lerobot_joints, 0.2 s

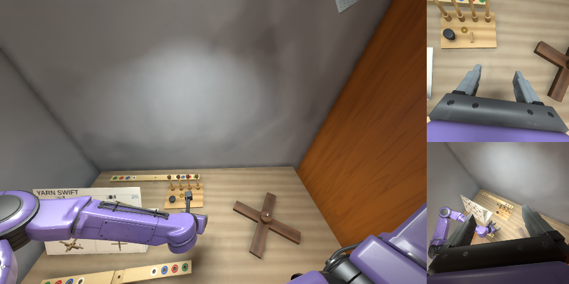R joints -20 124 -84 80 75 130 -23, 344 -275 1607, 66 42 -62, 43 -89 -15, 94. L joints 100 17 62 124 26 74 76, 398 -42 963, 49 -25 -84, -46 -89 0, 66. Torso joints 837. Base. Camera 132 -27 1565, 74 -24 -63, -31 -95 0
{"right_j1.pos": -19.5, "right_j2.pos": 123.6, "right_j3.pos": -84.5, "right_j4.pos": 80.4, "right_j5.pos": 75.0, "right_j6.pos": 130.5, "right_j7.pos": -22.7, "right_grip.pos": 100, "left_j1.pos": 99.9, "left_j2.pos": 17.0, "left_j3.pos": 61.8, "left_j4.pos": 124.3, "left_j5.pos": 25.7, "left_j6.pos": 73.6, "left_j7.pos": 76.1, "left_grip.pos": 70, "t1.pos": 837.3, "forward.pos": 0.0, "left.pos": 0.0, "turn_left.pos": 0.0}

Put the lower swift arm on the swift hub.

{"right_j1.pos": -19.6, "right_j2.pos": 123.6, "right_j3.pos": -84.5, "right_j4.pos": 80.4, "right_j5.pos": 75.0, "right_j6.pos": 130.4, "right_j7.pos": -22.7, "right_grip.pos": 100, "left_j1.pos": 99.9, "left_j2.pos": 17.0, "left_j3.pos": 61.8, "left_j4.pos": 124.2, "left_j5.pos": 25.7, "left_j6.pos": 73.6, "left_j7.pos": 76.1, "left_grip.pos": 70, "t1.pos": 837.3, "forward.pos": -1.4, "left.pos": 0.0, "turn_left.pos": 1.4}
